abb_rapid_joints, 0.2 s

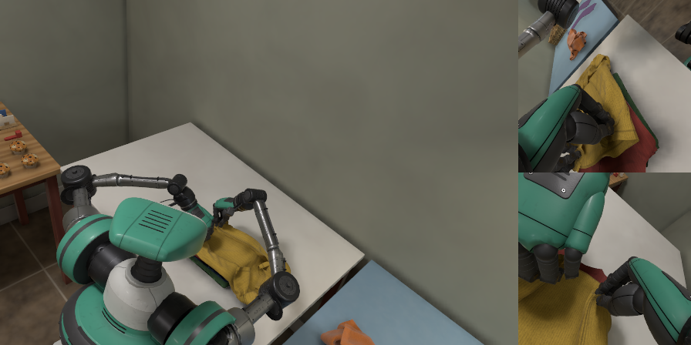R joints 95 11 -68 73 95 -76 -29, 537 112 93, -7 0 -100, 1 100 0, 0, tips 14 42 125, 22 53 126, 4 52 126, -12 47 121, -28 49 109. L joints 92 67 -67 128 104 -65 -34, 428 110 96, 18 0 -98, 0 100 0, 0, tips 15 -39 125, 22 -49 125, 6 -49 126, -12 -47 122, -28 -49 109. Torso joints 141. Base. Camera -341 -497 1197, 69 39 -61, 60 -78 18
T_ROB_R: MoveAbsJ [94.9,10.6,-67.8,73.5,95.4,-75.8,-29.3], vmax, fine, tool0;
T_ROB_R: g_MoveTo 0.0;
T_ROB_R: Set_thumb [14.2,42.0,124.8];
T_ROB_R: Set_index [22.0,53.1,126.4];
T_ROB_R: Set_middle [4.4,52.4,126.1];
T_ROB_R: Set_ring [-12.4,47.3,121.2];
T_ROB_R: Set_little [-28.1,48.7,108.7];
T_ROB_L: MoveAbsJ [91.9,67.0,-67.3,128.2,103.5,-64.5,-34.4], vmax, fine, tool0;
T_ROB_L: g_MoveTo 0.0;
T_ROB_L: Set_thumb [14.8,-39.2,125.4];
T_ROB_L: Set_index [21.8,-49.2,125.3];
T_ROB_L: Set_middle [5.6,-49.2,126.2];
T_ROB_L: Set_ring [-12.2,-47.1,121.5];
T_ROB_L: Set_little [-27.6,-48.9,109.3];
Set_torso [141.2];
Set_base [0.0,0.0,0.0];

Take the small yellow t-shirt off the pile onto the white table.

T_ROB_R: MoveAbsJ [94.4,11.0,-68.0,74.6,95.0,-75.3,-28.7], vmax, fine, tool0;
T_ROB_R: Set_thumb [21.0,84.2,99.6];
T_ROB_R: Set_index [18.0,27.1,113.2];
T_ROB_R: Set_middle [5.0,39.5,119.0];
T_ROB_R: Set_ring [-12.4,47.2,121.2];
T_ROB_R: Set_little [-27.9,48.6,108.7];
T_ROB_L: MoveAbsJ [91.5,66.7,-67.6,127.7,103.0,-64.2,-34.9], vmax, fine, tool0;
T_ROB_L: g_MoveTo 0.1;
T_ROB_L: Set_thumb [20.7,-83.5,99.3];
T_ROB_L: Set_index [17.8,-25.0,112.2];
T_ROB_L: Set_middle [4.9,-36.4,118.9];
T_ROB_L: Set_little [-27.5,-48.4,109.3];
